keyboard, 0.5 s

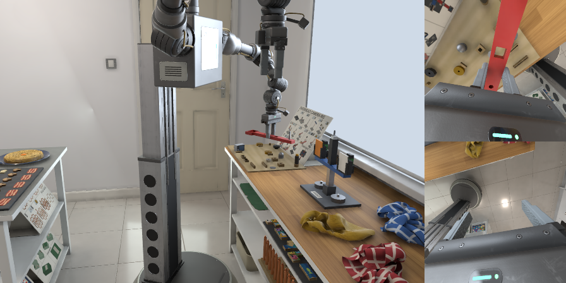R 166 71 1022, 0 100 0, 17 0 -98, 110. L 316 465 1859, 0 100 0, -75 0 -66, 32. Base. Camera 629, 0 26 97, 100 0 0

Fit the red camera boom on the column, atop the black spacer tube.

L> d31 r46 s108 q19 x31
